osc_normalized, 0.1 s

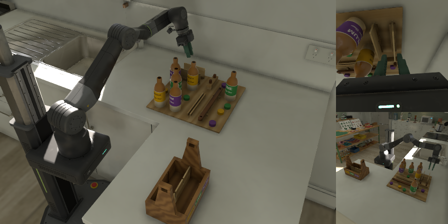R 358 702 1049, 34 -3 -94, 10 100 0, 24. Camera 827 -724 1924, -29 70 -65, 92 39 0

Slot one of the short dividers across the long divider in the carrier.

[-0.002, 0.009, -0.040, 0.000, 0.000, 0.000, 0.57]
